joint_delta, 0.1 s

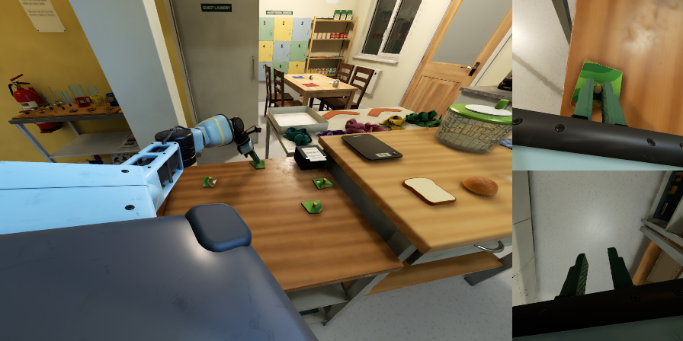R joints 126 76 -76 123 -76 107 -131, 385 -366 241, 0 0 -100, 0 100 0, 30. L joints 92 65 -70 41 113 -64 117, 569 650 31, 44 -24 -87, -48 -88 0, 11. Torso joints 397. Base. Head 56 38. Camera 166 71 513, 45 65 -61, 83 -56 0

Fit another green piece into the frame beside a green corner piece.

L506505500509494495508489 B500500500 E500500
